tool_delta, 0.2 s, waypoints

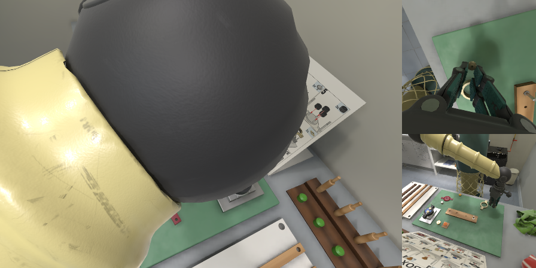R -200 471 492, 0 100 1, 100 0 -10, 15. Base. Camera 1361, 10 80 60, 99 -12 0

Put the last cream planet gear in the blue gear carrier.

R471543491499499497494 B500500500
